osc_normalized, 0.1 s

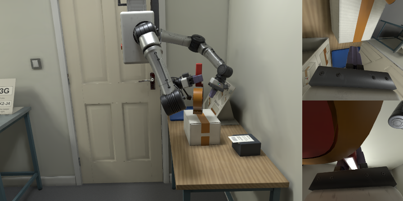R 334 -155 391, 93 -22 27, 24 97 -2, 22. L 445 4 240, -47 2 -88, -88 3 47, 0. Base. Camera -1 -1539 680, 4 96 -28, 100 -5 -4

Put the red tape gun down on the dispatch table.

[-0.028, -0.139, -0.016, 0.127, -0.001, -0.117, 1.00, 0.000, 0.000, 0.000, 0.000, 0.000, 0.000, 1.00, 0.000, 0.000, 0.000]
